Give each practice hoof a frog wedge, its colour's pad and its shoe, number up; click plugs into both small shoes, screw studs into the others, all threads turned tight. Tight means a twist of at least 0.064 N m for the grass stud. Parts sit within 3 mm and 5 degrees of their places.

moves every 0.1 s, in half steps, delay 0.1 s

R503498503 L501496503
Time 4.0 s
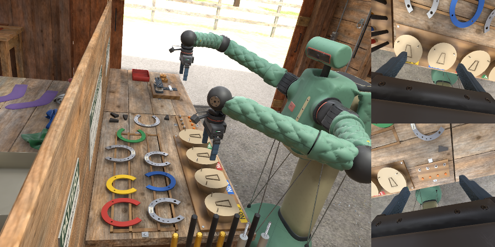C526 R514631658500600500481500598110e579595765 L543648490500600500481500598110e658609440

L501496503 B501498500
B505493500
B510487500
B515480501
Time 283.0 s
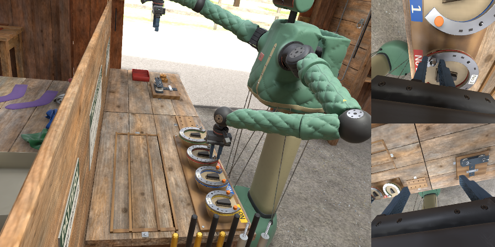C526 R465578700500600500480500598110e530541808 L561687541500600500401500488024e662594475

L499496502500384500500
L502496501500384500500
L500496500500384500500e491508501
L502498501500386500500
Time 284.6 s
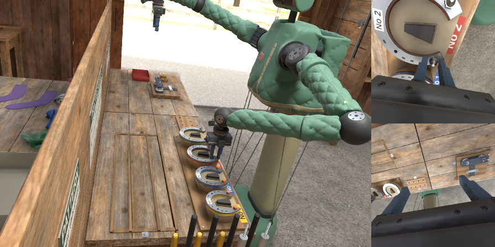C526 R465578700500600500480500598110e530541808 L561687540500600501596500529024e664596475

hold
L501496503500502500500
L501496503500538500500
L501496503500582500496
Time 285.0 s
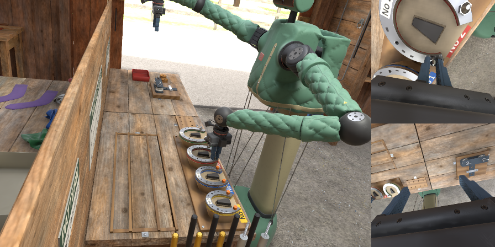C526 R465578700500600500480500598110e530541808 L561687540500600500591500542015e664596475

L501496503500608500505
L501496503500614500500
L501496503500612500500
L501496503500616500500
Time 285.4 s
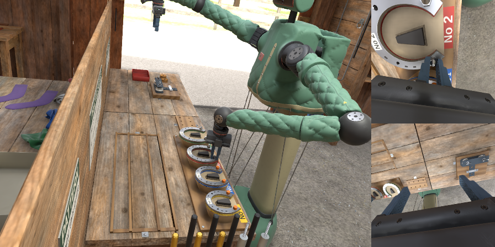C526 R465578700500600500480500598110e530541808 L561687540500600500597500476014e663596475

L501496503500616500500e487502499
L501496503500616500500
L501496503500616500500
L501496503500614500500
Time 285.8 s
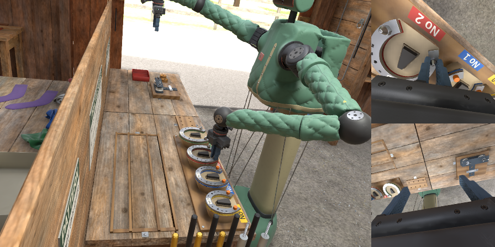C526 R465578700500600500480500598110e530541808 L560687540500600500547500412014e663595475

L501496503500614500500
L503496503500614500500
L503496503500616500500
L503496503500614500500
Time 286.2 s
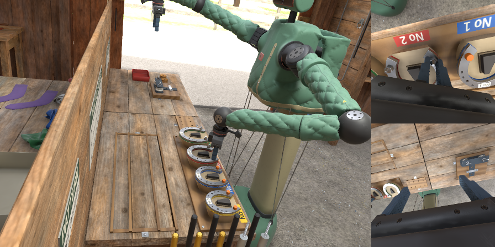C526 R465578700500600500480500598110e530541808 L560687540500600500466500406014e662595475

L503496503500614500500
L503496503500612500500e487502499
L503496503500614500500
L501496503500616500500
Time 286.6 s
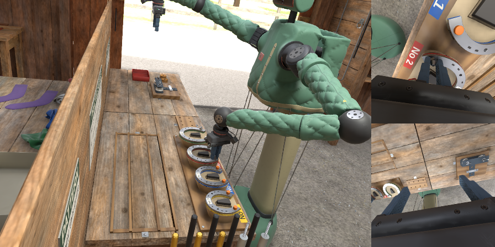C526 R465578700500600500480500598110e530541808 L561687541500600500408500461014e662594475

L503496503500616500500
L504496501500616500500
L504496501500616500500
L502496501500614500500
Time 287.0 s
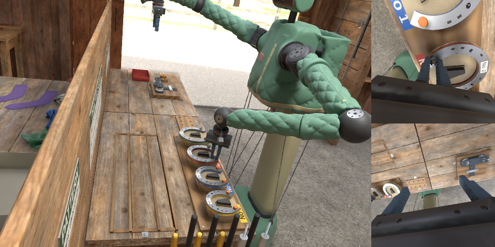C526 R465578700500600500480500598110e530541808 L561687541500600500409500542014e662593475

L502496501500616500500
L502496501500614500500
L502496501499616502500e489500500
L501496503499584502500
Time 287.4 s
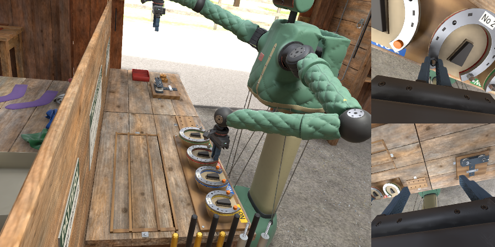C526 R465578700500600500480500598110e530541808 L561687540500600500470500596014e662593475

L501496503500544500500
hold
hold
L501496503500500500510
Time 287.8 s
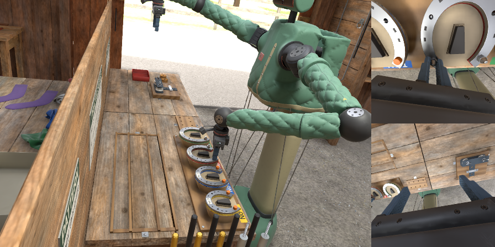C526 R465578700500600500480500598110e530541808 L561687540500600500509500600014e662592475

hold
hold
hold
hold
L504498501500470500500
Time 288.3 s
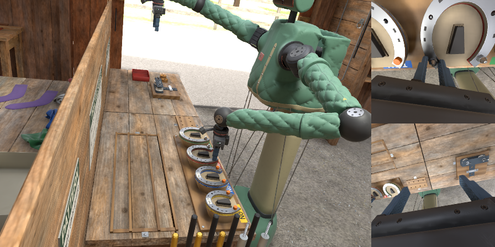C526 R465578700500600500480500598110e530541808 L561687540500600500509500600024e662592475

L503498503500426500500
L501496503500394500500
L501496503498386499500
L501498503498384499500
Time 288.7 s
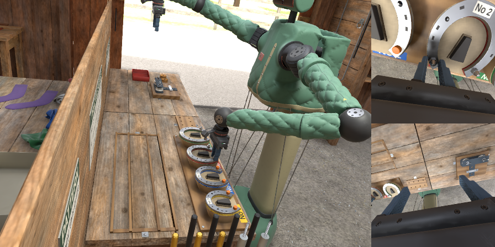C526 R465578700500600500480500598110e530541808 L561687540500600501466499594024e662593475

L500496504499386502500
L501496503499386502500
L501498503500388500500e489508500
L499496502500384500500
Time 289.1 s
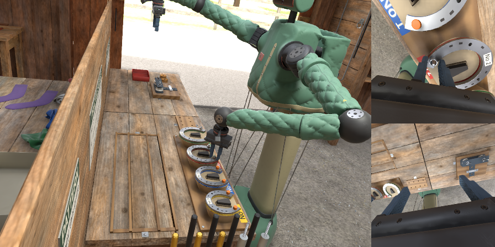C526 R465578700500600500480500598110e530541808 L561687541500600500407500538024e662594475

L499496502500386500500
L501498503500386500500
L501498503500386500500
L502496501500384500500
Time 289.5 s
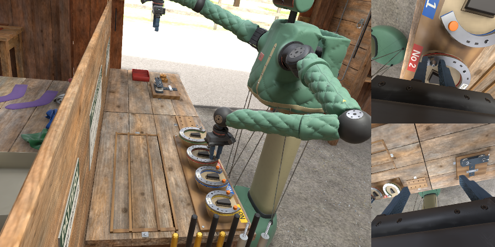C526 R465578700500600500480500598110e530541808 L560687541500600500409500457024e662594475

L502496501500384500500
L500496500499388502500
L502496501499386502500e490508503
L502498501500384500500
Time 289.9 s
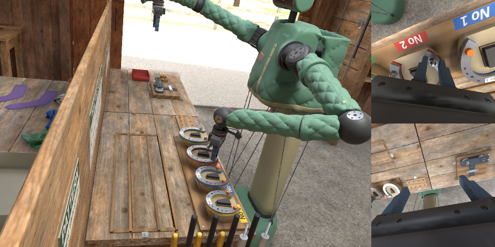C526 R465578700500600500480500598110e530541808 L560687540500600500471500404024e663595475

L502496501500386500500
L504498501500388500500
L502496501500386500500
L504498501500384500500
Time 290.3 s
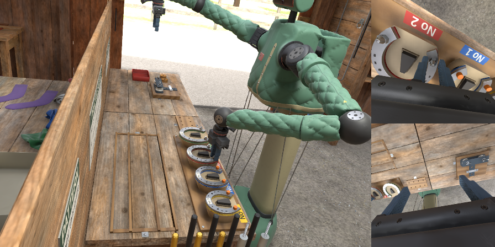C526 R465578700500600500480500598110e530541808 L560687540500600500551500414024e663595475

L501496503500384500500e488512502
L503496503500386500500
L502496501500388500500
L504498501500384500500
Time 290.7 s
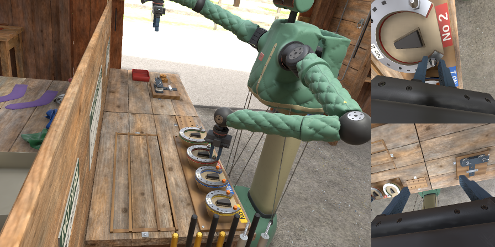C526 R465578700500600500480500598110e530541808 L560687540500600500598500479024e663596475

L503498503500408500487
L503496503500450500500
hold
hold
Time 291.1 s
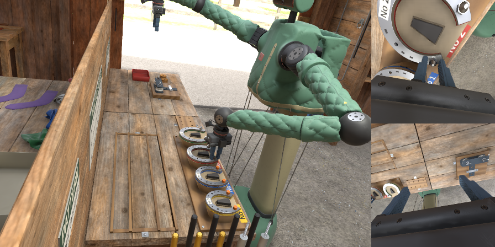C526 R465578700500600500480500598110e530541808 L561687540500600500591500542023e664596475

hold
hold
L501498503500520500496
L501498503500564500505
L499498502500598500500
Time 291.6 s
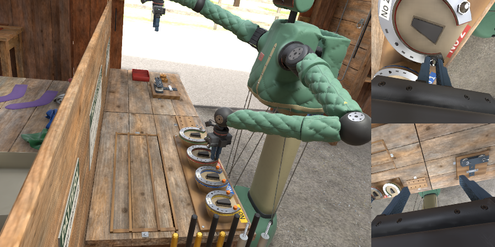C526 R465578700500600500480500598110e530541808 L561687540500600500593500537014e664596475

L499498502500614500500e485504500
L501498503500614500500
L501498503500614500500
L501498503499616502500
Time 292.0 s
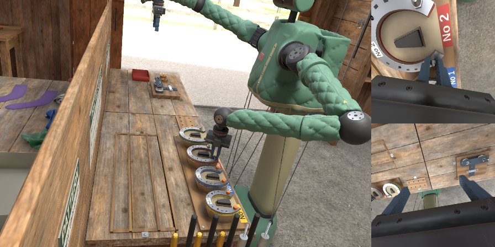C526 R465578700500600500480500598110e530541808 L560687540500600500593500464014e663595475

L501498503499614502500
L501498503500614500500
L501498503500616500500
L501498503500612500500
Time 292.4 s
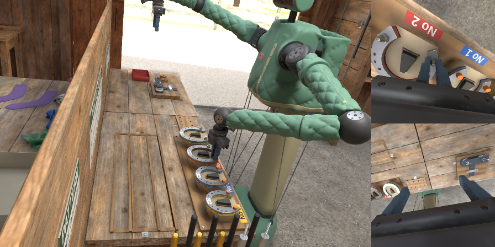C526 R465578700500600500480500598110e530541808 L560687540500600500535500406014e663595475

L501498503499612502500
L501498503499614502500
L503498503500616500500e487502499
L503498503500614500500
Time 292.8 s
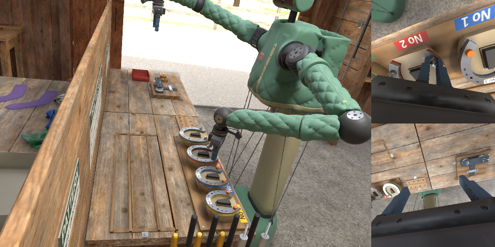C526 R465578700500600500480500598110e530541808 L560687541500600500454500411014e663595475

L503498503500614500500
L503498503500614500500
L504498501500612500500
L504498501500614500500
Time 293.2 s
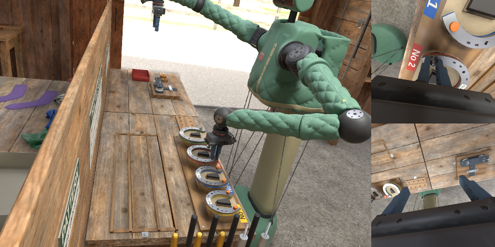C526 R465578700500600500480500598110e530541808 L560687541500600500404500474014e662594475

L504498501500614500500
L504498501500614500500
L502498501499614502500
L502498501499616502500
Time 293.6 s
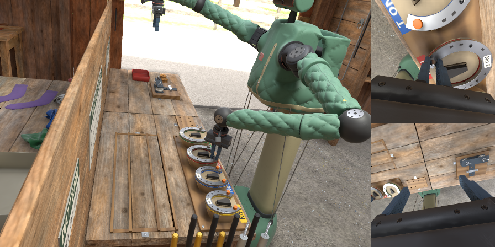C526 R465578700500600500480500598110e530541808 L561687541500600500415500553014e662594475

L502498501500614500500e485502500
L502498501500616500500
L502498501500600500500
L501498503500560500500
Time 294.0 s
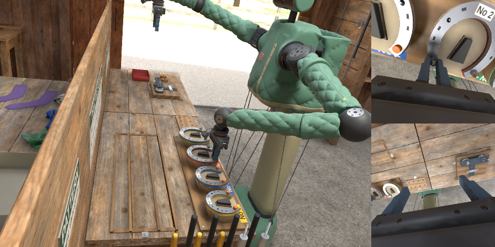C526 R465578700500600500480500598110e530541808 L561687540500600500482500598014e662592475

hold
hold
hold
L501498503499500502510
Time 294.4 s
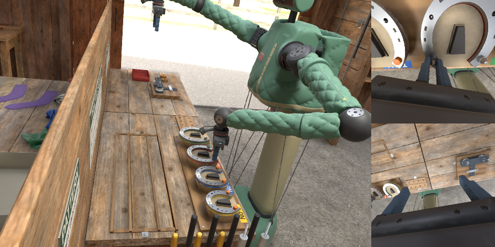C526 R465578700500600500480500598110e530541808 L561687540500600500508500600014e662592475

hold
L501498503500500500500
hold
L503496503500486500500
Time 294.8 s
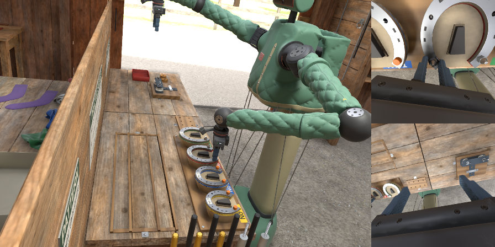C526 R465578700500600500480500598110e530541808 L561687540500600500509500600024e662592475

L503496503500444500500
L501496503500406500500
L501496503500388500500
L501496503500386500500
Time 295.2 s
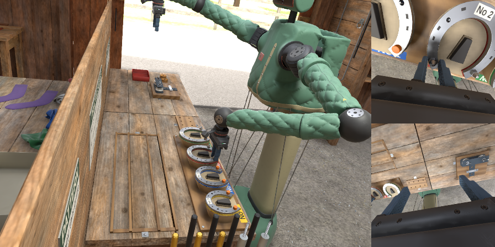C526 R465578700500600500480500598110e530541808 L561687541500600500463500593024e662593475

L501498503500386500500
L499496502500384500500
L501498503500384500500e487508501
L501496503500384500500
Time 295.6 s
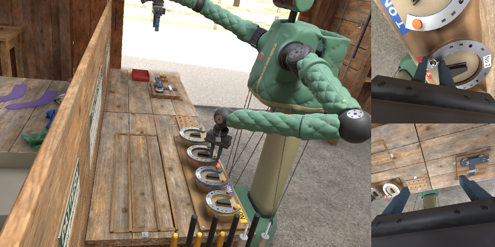C526 R465578700500600500480500598110e530541808 L561687541500600500406500534024e662594475

L501496503500384500500
L501496503500386500500
L501498503500386500500
L502498501500384500500
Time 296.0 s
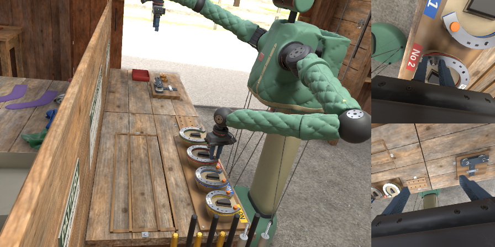C526 R465578700500600500480500598110e530541808 L560687541500600500412500453024e662594475

L500496500500386500500
L502496501500384500500
L502498501500384500500
L502498501500386500500
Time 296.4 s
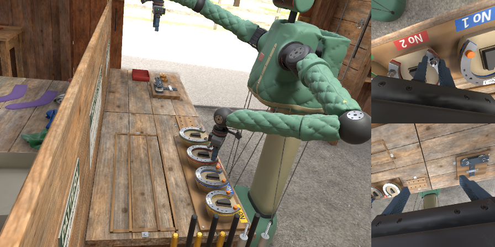C526 R465578700500600500480500598110e530541808 L560687540500600500476500403024e663595475

L502498501500384500500e488508502
L502496501498386499500
L502496501498384499500
L503498503500398500487
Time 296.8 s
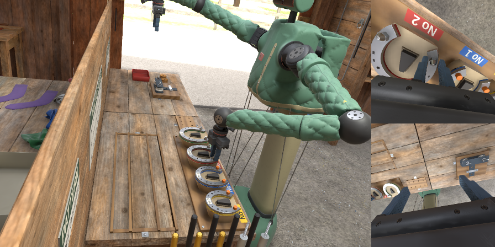C526 R465578700500600500480500598110e530541808 L560687540500600500555500416024e663595475

L501496503500438500500
L502496501500478500500
hold
L501496503500514500500
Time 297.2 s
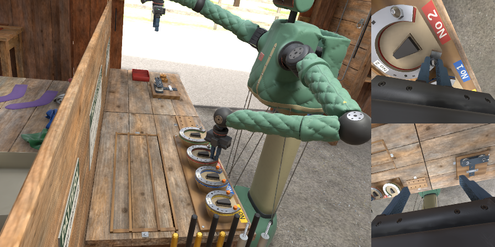C526 R465578700500600500480500598110e530541808 L560687540500600500582500443015e663596475

L501496503500556500496
L501496503500594500505
L501496503500610500500
L501496503500614500500
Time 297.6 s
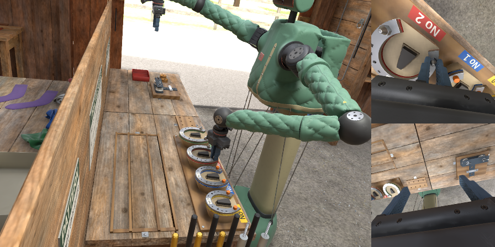C526 R465578700500600500480500598110e530541808 L560687540500600500557500418014e663596475

L503496503500614500500
L502496505500614500500
L502496505500614500500e485504500
L501496503500614500500
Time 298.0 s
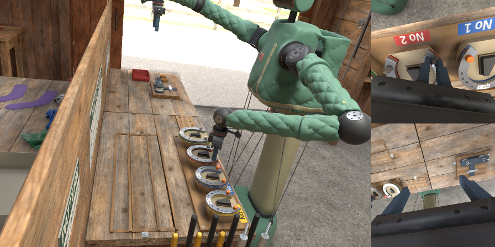C526 R465578700500600500480500598110e530541808 L560687541500600500469500405014e662595475

L501496503500614500500
L503498503500614500500
L503496503500612500500
L503496503500614500500
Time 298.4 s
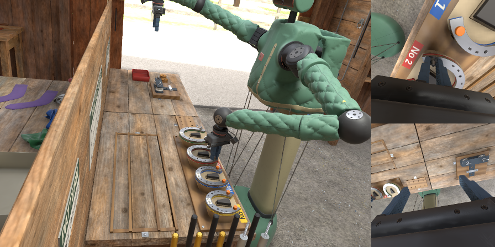C526 R465578700500600500480500598110e530541808 L560687541500600500414500449014e662595475

L503496503500612500500
L504496501500612500500
L504496501500612500500
L504496501500614500500e487502501
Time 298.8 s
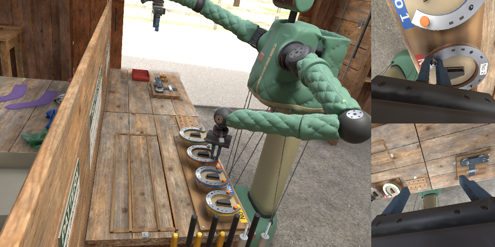C526 R465578700500600500480500598110e530541808 L561688541500600500408500538014e662594475

L504496501500614500500
L502496501500614500500
L502498501500612500500
L502496501500600500500
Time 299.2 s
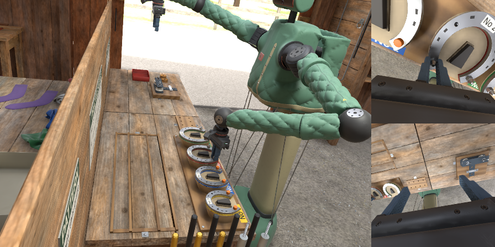C526 R465578700500600500480500598110e530541808 L561688540500600500465500594014e662593475

L503496503500560500500
hold
hold
L501496503500502500513
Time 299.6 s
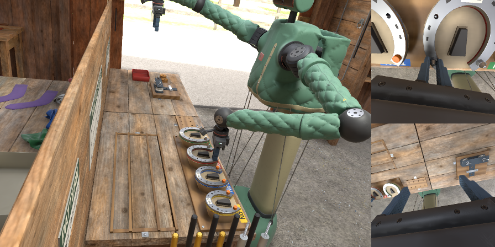C526 R465578700500600500480500598110e530541808 L561688540500600500500500600015e662593475

hold
hold
hold
hold
L502480501
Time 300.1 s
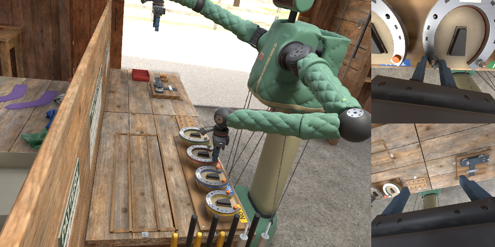C526 R465578700500600500480500598110e530541808 L561687540500600500501500600028e662593475

L501456503
L487428499
L465410495500498500540
L441404491500498500540
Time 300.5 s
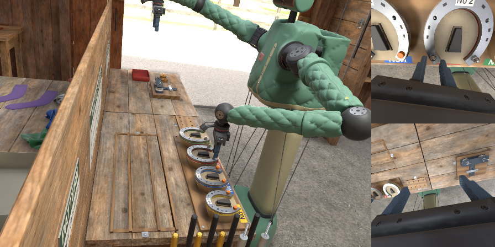C526 R465578700500600500480500598110e530541808 L560680540500600500501500600028e663590475

L423408488500500500540e439512501
L417414486500500500529
L419416487
L435432491
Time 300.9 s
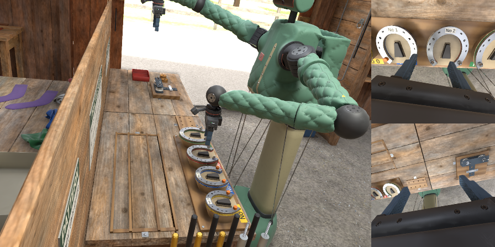C526 R465578700500600500480500598110e530541808 L545661537500600500500500600069e654591474

L453448494
L475468497
hold
hold
